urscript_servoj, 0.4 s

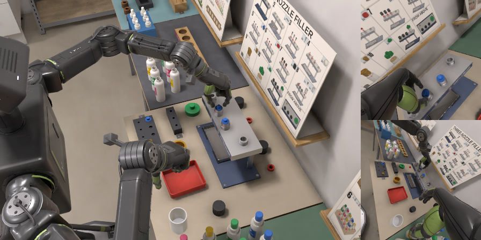R joints 102 63 -73 131 -86 75 -149, 372 -160 316, -1 -1 -100, 76 65 -1, 72, tips 15 3 125, 24 90 126, 6 90 126, -10 40 66, -22 39 59. L joints 86 37 -80 86 68 -63 39, 615 126 218, 1 -11 -99, -97 25 -4, 13, tips 15 -26 124, 15 -66 125, 6 -44 66, -10 -41 59, -22 -41 53. Torso joints 385. Base. Camera 287 -735 1151, 15 66 -74, 96 -27 -5
servoj([1.7754, 1.1072, -1.2725, 2.2802, -1.4999, 1.3154, -2.6061]) # right
rq_move(63) # right
set_thumb([0.015, 0.003, 0.125]) # right
set_index([0.024, 0.090, 0.126]) # right
set_middle([0.006, 0.090, 0.126]) # right
set_ring([-0.010, 0.040, 0.066]) # right
set_little([-0.022, 0.039, 0.059]) # right
servoj([1.5075, 0.6403, -1.3929, 1.4962, 1.1807, -1.0908, 0.6884]) # left
rq_move(219) # left
set_thumb([0.015, -0.026, 0.124]) # left
set_index([0.015, -0.066, 0.125]) # left
set_middle([0.006, -0.044, 0.066]) # left
set_ring([-0.010, -0.041, 0.059]) # left
set_little([-0.022, -0.041, 0.053]) # left
set_torso([0.385])
set_base([0.000, 0.000, 0.0000])

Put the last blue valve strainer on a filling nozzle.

rq_move(62) # right
set_middle([0.006, 0.091, 0.126]) # right
set_little([-0.021, 0.039, 0.059]) # right
servoj([1.5124, 0.6448, -1.3896, 1.5018, 1.1853, -1.0978, 0.6875]) # left
rq_move(223) # left
set_thumb([0.015, -0.028, 0.124]) # left
set_middle([0.006, -0.044, 0.071]) # left
set_ring([-0.010, -0.040, 0.064]) # left
set_little([-0.021, -0.040, 0.057]) # left
